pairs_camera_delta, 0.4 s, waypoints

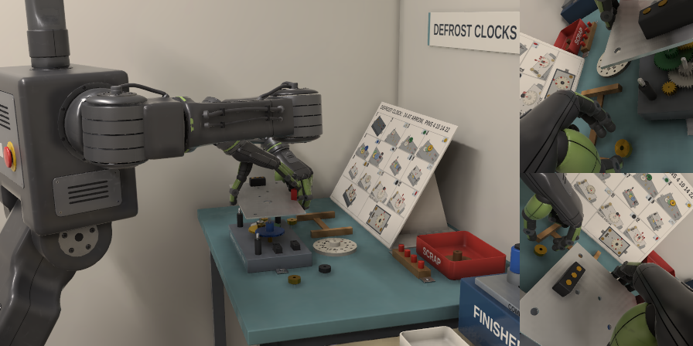R 9 55 1433, 8 97 23, 96 -14 23, 96, tips 16 -21 118, 22 115 118, 5 112 122, -12 112 119, -28 114 95. L 79 82 1604, 4 97 24, -69 -15 71, 30, tips 15 -24 124, 23 -69 126, 6 -69 125, -10 -40 66, -22 -39 59. Base. Camera 514, -3 -97 -24

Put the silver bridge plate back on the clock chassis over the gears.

R: position x=+0 y=+2 z=+0 rotation rx=-0.8 ry=+0.1 rz=-0.2 thumb thumb_x=-2 thumb_y=+13 thumb_z=+4 index index_x=+1 index_y=-7 index_z=+3 middle middle_x=+1 middle_y=-8 middle_z=+2 ring ring_x=+1 ring_y=-7 ring_z=+2 little little_x=+0 little_y=-3 little_z=+2 | L: position x=+0 y=+0 z=+0 grip=+1 thumb thumb_x=+0 thumb_y=+0 thumb_z=+0 index index_x=+0 index_y=+0 index_z=+0 middle middle_x=+0 middle_y=+0 middle_z=+0 ring ring_x=+0 ring_y=+0 ring_z=+0 little little_x=+0 little_y=+0 little_z=+0 | base forward=+0 left=+0 turn_left=+0.0
